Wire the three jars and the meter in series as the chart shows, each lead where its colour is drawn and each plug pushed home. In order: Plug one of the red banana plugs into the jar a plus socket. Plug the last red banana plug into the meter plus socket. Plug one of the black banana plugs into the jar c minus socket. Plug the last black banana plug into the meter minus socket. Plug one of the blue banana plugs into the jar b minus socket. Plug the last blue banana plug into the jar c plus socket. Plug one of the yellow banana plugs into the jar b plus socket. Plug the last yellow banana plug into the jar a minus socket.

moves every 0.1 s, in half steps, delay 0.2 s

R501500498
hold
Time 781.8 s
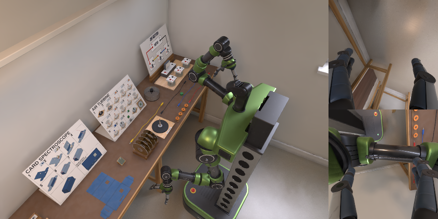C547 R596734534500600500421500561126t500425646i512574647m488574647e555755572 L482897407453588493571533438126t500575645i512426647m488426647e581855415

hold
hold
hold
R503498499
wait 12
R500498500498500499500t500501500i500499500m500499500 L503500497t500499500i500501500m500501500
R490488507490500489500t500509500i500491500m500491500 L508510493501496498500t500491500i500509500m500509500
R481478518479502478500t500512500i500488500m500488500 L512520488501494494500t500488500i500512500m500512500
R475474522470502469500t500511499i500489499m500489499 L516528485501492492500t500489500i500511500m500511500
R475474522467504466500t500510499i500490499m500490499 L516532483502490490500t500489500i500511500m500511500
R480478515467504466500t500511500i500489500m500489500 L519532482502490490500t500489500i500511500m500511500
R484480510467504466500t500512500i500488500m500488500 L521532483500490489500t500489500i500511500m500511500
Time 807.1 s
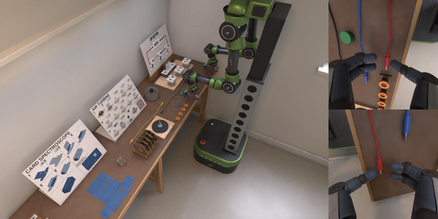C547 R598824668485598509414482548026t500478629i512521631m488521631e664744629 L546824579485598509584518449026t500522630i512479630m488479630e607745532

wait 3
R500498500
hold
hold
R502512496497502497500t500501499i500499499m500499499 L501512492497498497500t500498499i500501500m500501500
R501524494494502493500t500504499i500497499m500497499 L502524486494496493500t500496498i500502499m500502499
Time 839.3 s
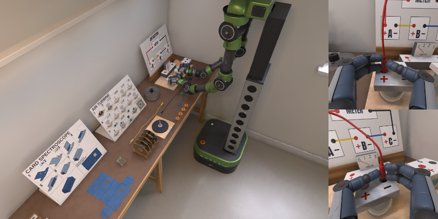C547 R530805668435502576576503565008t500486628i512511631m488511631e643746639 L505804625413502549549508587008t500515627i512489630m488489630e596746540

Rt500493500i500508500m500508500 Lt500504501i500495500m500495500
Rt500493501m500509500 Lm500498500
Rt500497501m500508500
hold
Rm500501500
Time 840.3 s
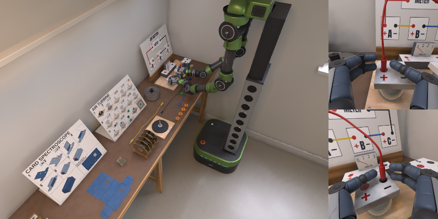C547 R530805668440504580580501560024t500479629i512520631m488521630e643746638 L508804624413502549549508587024t500521629i512480631m488480630e598746538

R500496496487522476500 L539498476
R499496497482518477500 L539498476
R501496498478516477500 L538498473
R501496498475510478500 L535496470
R501494498472506479500 L534496467
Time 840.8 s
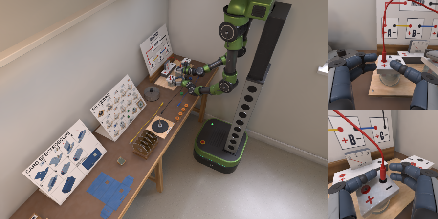C547 R530804668456521587588492546024t500479629i512520631m488520630e643746638 L516804619413502549549508587024t500521629i512480631m488480630e604745532

R501494498471502481500 L533494466
R499494497471498482500 L531494466
R499494497475498487500 L524494471
R499496497484498493500 L515496481
hold
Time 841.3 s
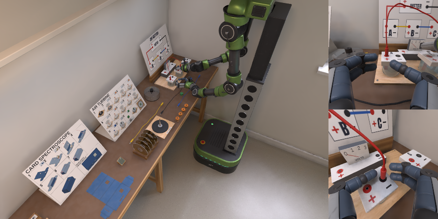C547 R530804668462544582588489547024t500479629i512520631m488520630e646746639 L522803612413502549549508587024t500521629i512480631m488480630e611743527

hold
hold
hold
R504500500
R504500500498498499500t500503501i500496500m500496501
Rt500504501i500495500m500495501
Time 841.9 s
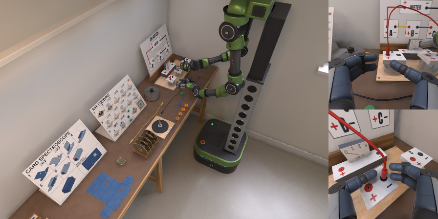C547 R530804668462547580587490547024t500479629i512520631m488520630e647746639 L523803611413502549549508587024t500521629i512480631m488480630e612743527

Rt500505500i500495500m500495500
Rt500505500i500495500m500494500
Rt500505500i500495500m500494500
Rt500505500i500495500m500494500
Rt500505500i500495500m500494500
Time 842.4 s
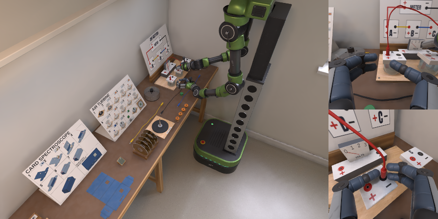C547 R530804668462548579587490548010t500486630i512513631m488513631e647746639 L523803611413502549549508587024t500521629i512480631m488480630e611743527

Rt500501499i500499499m500499499
Rt500504497i500497498m500497498
Rt500507495i500494496m500495496
R502498501t500509494i500493496m500493496
R503492499
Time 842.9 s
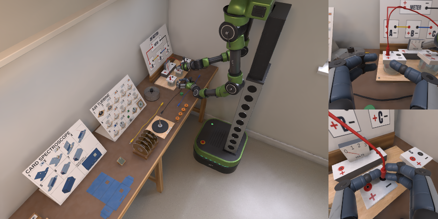C547 R530804668462548579587490548006t500488629i512511631m488510631e647746639 L523803611413502549549508587024t500521629i512480631m488480630e611743527

R503488499
R501484498i500493496m500492495
R501482498m500493496
R501478498
R503476499
